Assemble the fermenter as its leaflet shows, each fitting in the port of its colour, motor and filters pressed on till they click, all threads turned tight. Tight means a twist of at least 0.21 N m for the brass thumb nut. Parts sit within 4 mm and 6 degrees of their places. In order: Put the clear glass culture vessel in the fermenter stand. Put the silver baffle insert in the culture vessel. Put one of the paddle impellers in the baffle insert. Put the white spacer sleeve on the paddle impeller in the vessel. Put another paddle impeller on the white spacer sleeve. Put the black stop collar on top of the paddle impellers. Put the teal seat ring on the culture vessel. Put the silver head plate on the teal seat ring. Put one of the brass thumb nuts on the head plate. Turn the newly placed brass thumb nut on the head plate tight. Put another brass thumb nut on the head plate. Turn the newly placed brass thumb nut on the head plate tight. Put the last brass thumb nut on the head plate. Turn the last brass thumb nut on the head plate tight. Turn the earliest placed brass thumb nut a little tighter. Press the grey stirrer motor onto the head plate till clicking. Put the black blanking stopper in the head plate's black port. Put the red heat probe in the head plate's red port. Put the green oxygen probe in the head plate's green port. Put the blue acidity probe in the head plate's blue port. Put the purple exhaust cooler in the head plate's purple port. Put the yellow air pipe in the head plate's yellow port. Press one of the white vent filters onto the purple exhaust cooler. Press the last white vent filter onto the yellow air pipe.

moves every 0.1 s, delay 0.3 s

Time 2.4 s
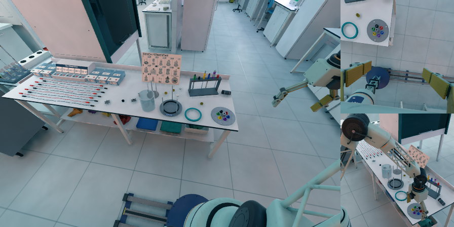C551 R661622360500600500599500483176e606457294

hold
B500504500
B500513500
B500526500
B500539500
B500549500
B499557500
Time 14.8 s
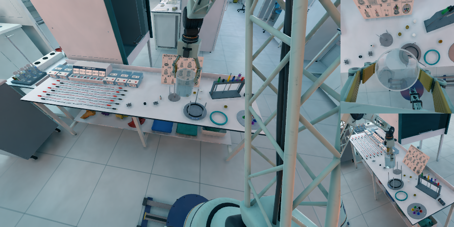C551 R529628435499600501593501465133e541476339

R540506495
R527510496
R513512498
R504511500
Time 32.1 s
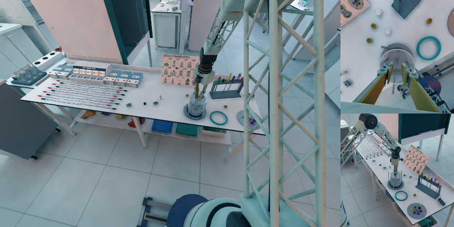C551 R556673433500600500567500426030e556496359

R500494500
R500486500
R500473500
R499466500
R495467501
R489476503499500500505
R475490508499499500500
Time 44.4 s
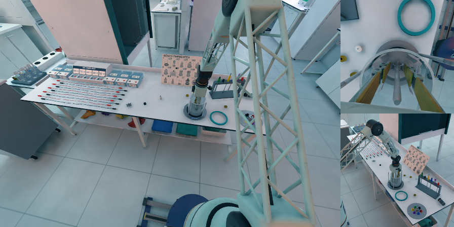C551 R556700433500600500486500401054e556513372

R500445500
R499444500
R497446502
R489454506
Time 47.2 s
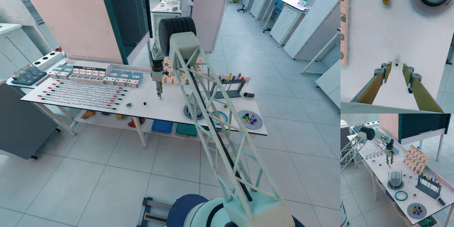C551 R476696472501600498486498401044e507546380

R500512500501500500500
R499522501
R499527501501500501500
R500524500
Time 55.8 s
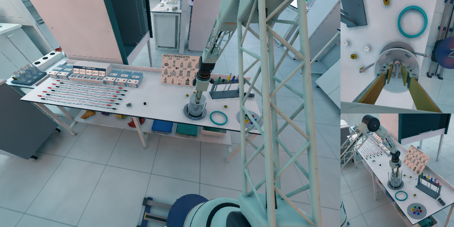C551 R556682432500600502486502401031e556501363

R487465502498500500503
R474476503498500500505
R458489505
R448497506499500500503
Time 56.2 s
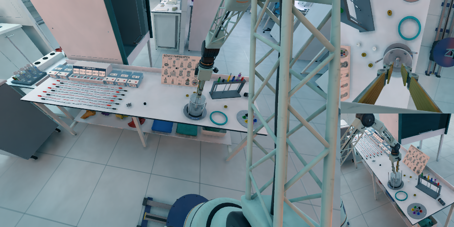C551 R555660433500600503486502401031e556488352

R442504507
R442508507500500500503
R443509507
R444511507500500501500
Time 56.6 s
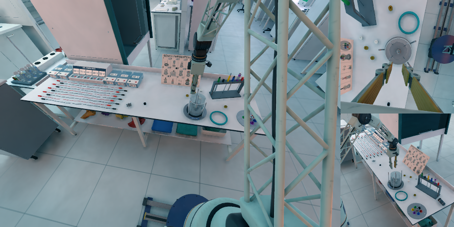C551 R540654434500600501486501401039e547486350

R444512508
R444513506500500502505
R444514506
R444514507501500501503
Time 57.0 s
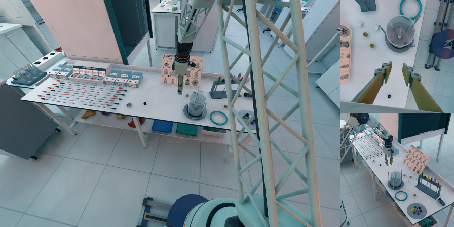C551 R516657437501600500486501401042e532491353

R444515507
R444515507501499501503
R445516507
R445517507501500502500
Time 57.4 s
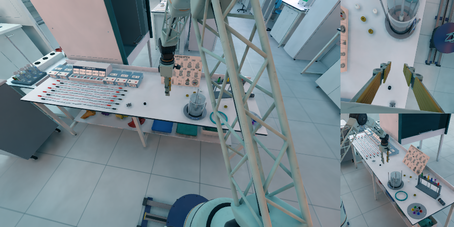C551 R493663439501600500485500401050e518499356

R445517506
R445516507501500502505
R445517507
R445518507501500502503
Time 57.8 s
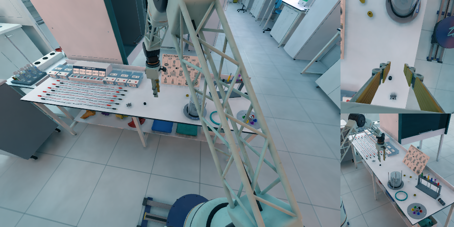C551 R470669442502600499486500401053e504509359

R445519507
R446519507
R446520507501500501503
R446520507501500501505
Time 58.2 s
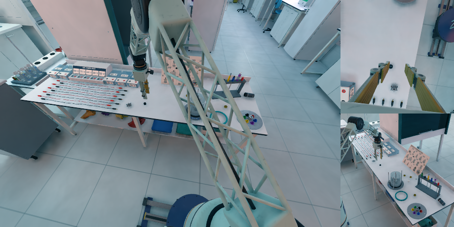C551 R447676444501600499486499401061e490522361

R447523507
R448525507
R454527507
R461529506
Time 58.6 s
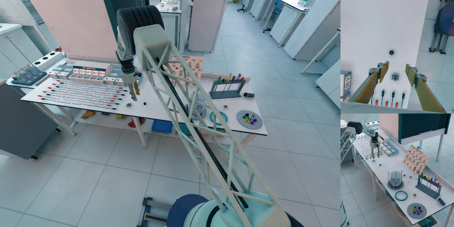C551 R424684447502600498485499401066e476539362

R477525504
R490519502502499503503
R499510501
R501503501501500502500
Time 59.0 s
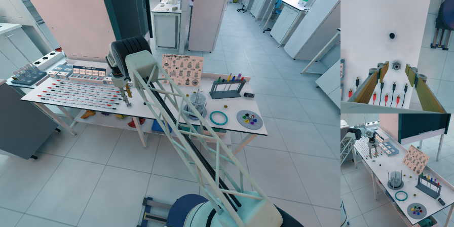C551 R405694449502600498485499401066e465560363

hold
hold
hold
hold
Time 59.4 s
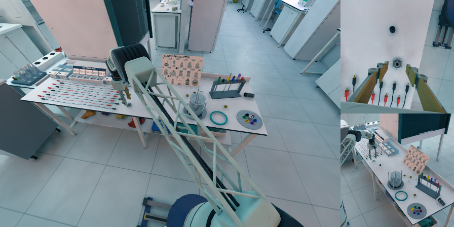C551 R402700449500600499486500401069e464563363

R500505500500499500500
R500510500501498500500
R500519499501497500500
R500523499501497500500
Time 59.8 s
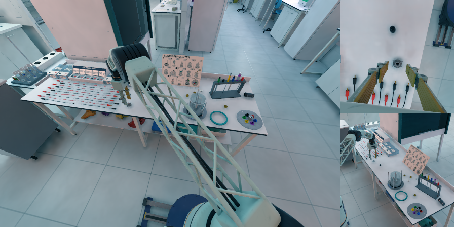C551 R402699449500600500486500401069e464563363

R501521499500498500500
R501514500
R500506500
hold
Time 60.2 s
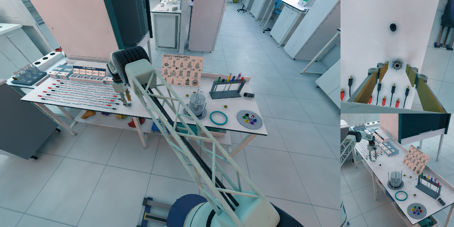C551 R402706449500600500490500401069e463567364

hold
hold
hold
hold
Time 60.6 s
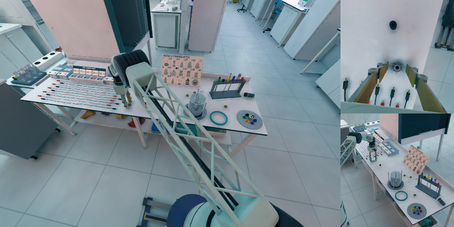C551 R402710449500600500490500400069e463570364

R500500500500500500460
R500500500500500500460
R500500500500500500460
hold
hold
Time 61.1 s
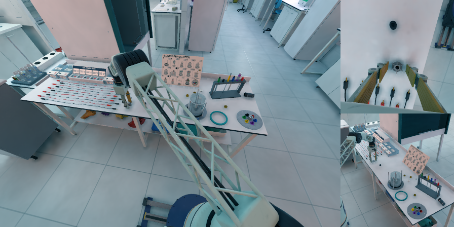C551 R402710449500600500490500400064e463569364

hold
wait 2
R500494500
R502486500
R509475499
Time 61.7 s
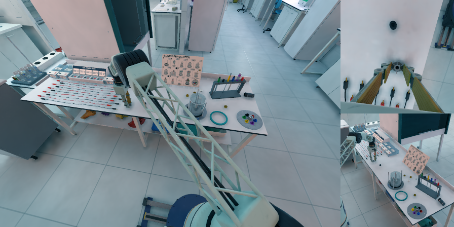C551 R402710449500600500490500400045e463569364

R518469498
R532467497
R543470495
R550476494
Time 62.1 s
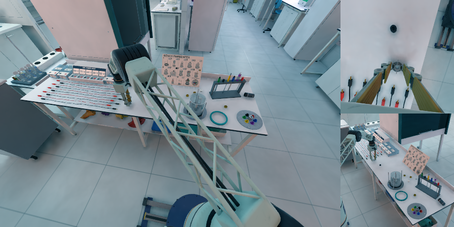C551 R405703449500600501490501400045e464564363

R553478493
R553481494
R554483494498501498500
R554484494
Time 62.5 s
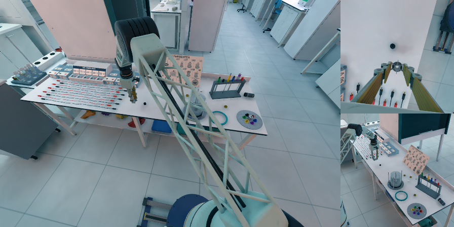C551 R422692447499600502490502400045e474543363

R553484494
R554483493
R554484494499501499500
R554484494
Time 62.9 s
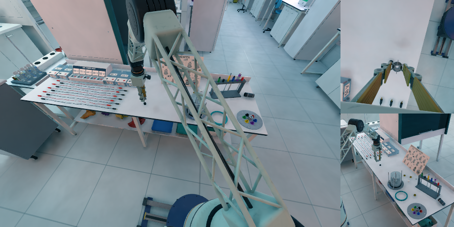C551 R445685444499600502490501401045e487527362

R554484494
R553484494498501498500
R553483494
R554484494
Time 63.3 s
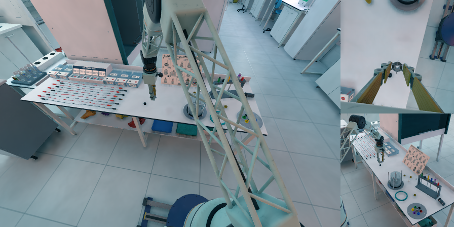C551 R467678442498600502489502401045e501514361

R554484494
R554484494
R554484494
R554484494
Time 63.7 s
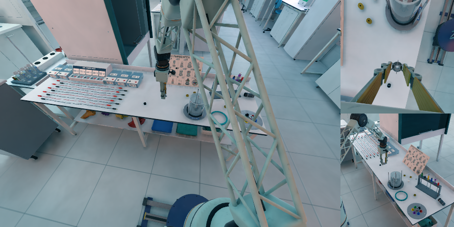C551 R489671440499600501488501401045e514504359

R554484494
R553483495499501499500
R553484494
R554484494
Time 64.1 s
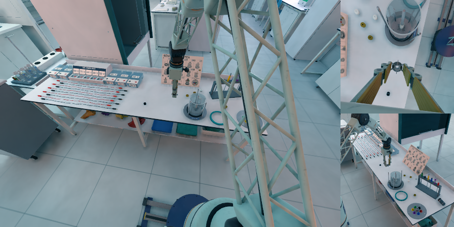C551 R512665437499600501488501401045e528496356

R554486494499501498500
R554488495
R552492495
R543499495
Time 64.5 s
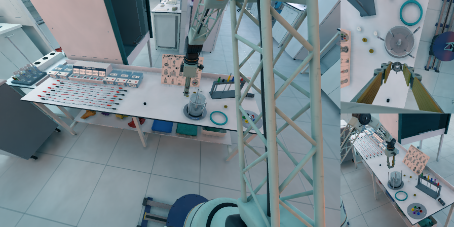C551 R534658435499600501487501401045e542489353

R531506497
R516512499
R505513500
R500509500
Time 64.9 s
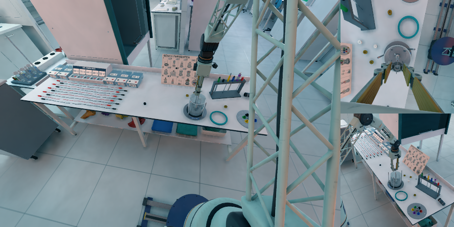C551 R553656433499600501486501401045e554486350

hold
hold
hold
hold
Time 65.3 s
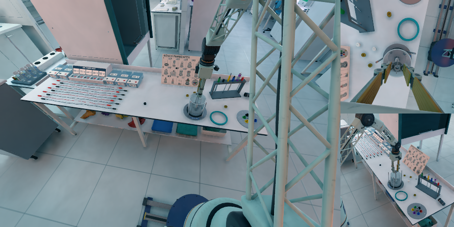C551 R556660432500600500486500401045e556488353

hold
R500502501
R500504501499501500500
R500505501
R500505501
R500505500
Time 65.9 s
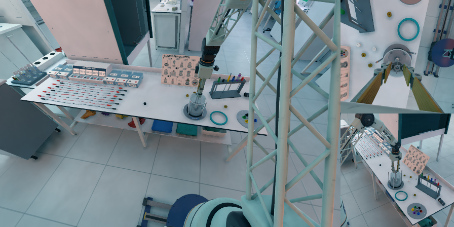C551 R556660433500600501486501401045e556488353

R500505500501500500500
R500503500
hold
hold
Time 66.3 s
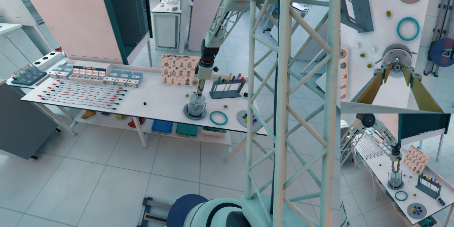C551 R556663433500600499486499401045e556490354

R500504500
R500510500
R500521500
R500529500
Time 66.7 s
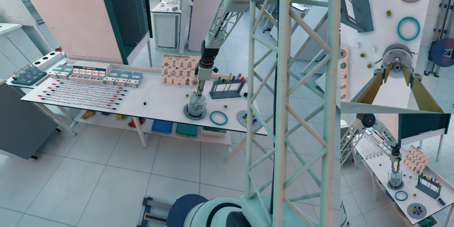C551 R556663433500600500486500401045e556490355

R500534500
R500534500
R500527500
R500520499
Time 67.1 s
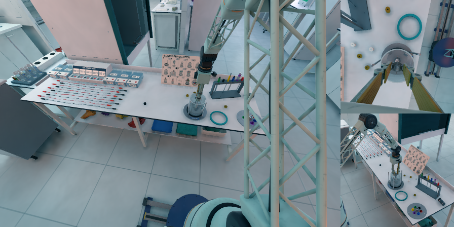C551 R556673433500600500486500401045e556495359

R500512500
R500508500
R500505500
hold
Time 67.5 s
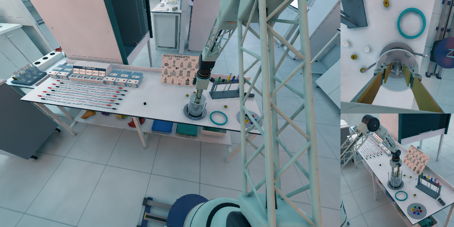C551 R556683433500600500486500401045e556502365

hold
hold
R500500500500500500510
R500500500500500500509
hold
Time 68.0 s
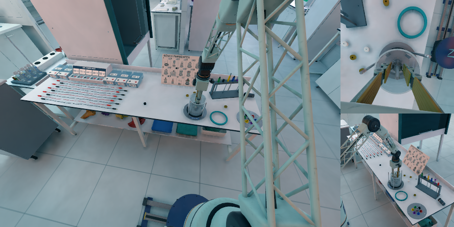C551 R556685433500600500486500401045e556503366

hold
hold
hold
hold
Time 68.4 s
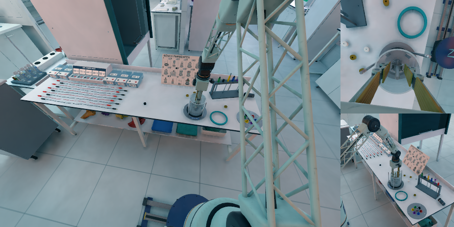C551 R556685433500600500486500401054e556503366

hold
R500494500
R500485500
R500470500
R500460500
R498456500
R494460501
R481472504
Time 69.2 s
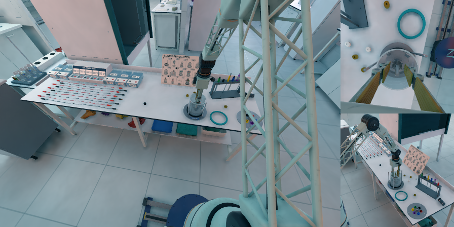C551 R556679433500600501486501401054e556499362

R466483506
R452495510
R446502511499500500497
R444508511
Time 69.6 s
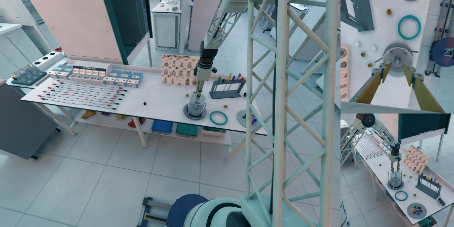C551 R553663433500600501485501401054e554490355

R444512511
R445514511
R446515510
R446516510
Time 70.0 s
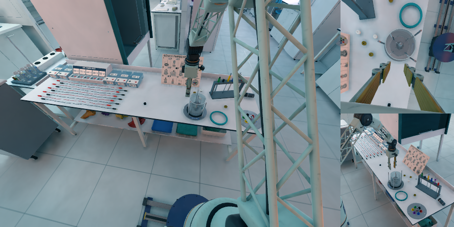C551 R532663437501600500485500401051e541493356

R446516510
R446517510
R447518510501500502497
R447519511
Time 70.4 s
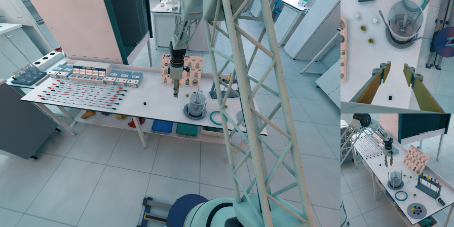C551 R509668441501600499485499401051e527501360

R447519511
R447520511
R447520510
R448522510
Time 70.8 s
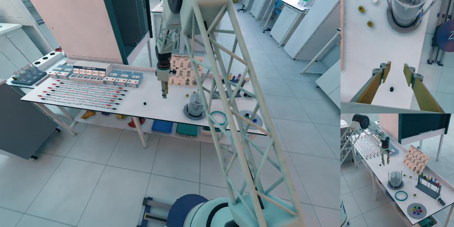C551 R487676445501600499485499401051e513511364

R448523510
R448525510
R451527510
R457529509
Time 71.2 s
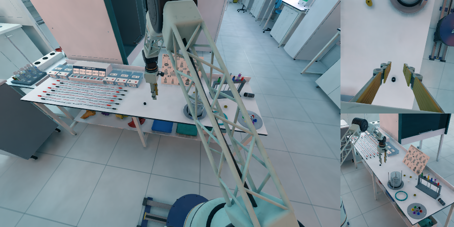C551 R465684449501600499485499401048e500524367

R465530507
R479526505
R492519503
R499509501
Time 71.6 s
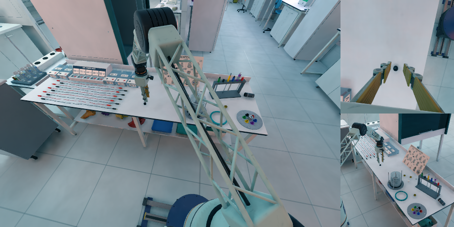C551 R445694453501600498485499401048e487540369

hold
R500501500
hold
hold
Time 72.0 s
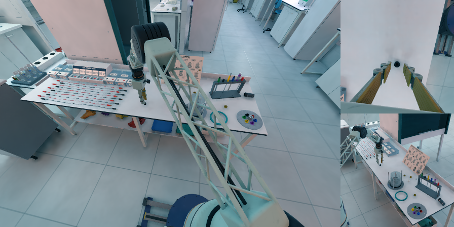C551 R439703454501600499485499401048e483548370

R500503500
R500507501
R500514501
R501517500
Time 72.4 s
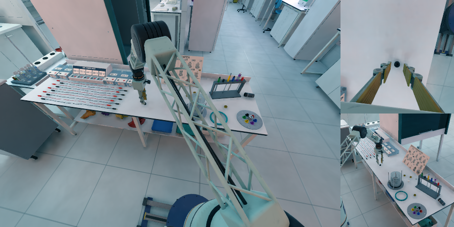C551 R439703454500600500485500401048e484548370

R500515500
R500510501
hold
R500502500
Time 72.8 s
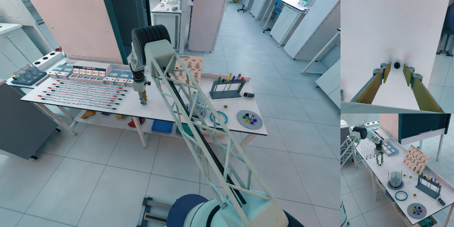C551 R439708454500600499485499401048e483551371

hold
hold
R500500500500500500460
hold
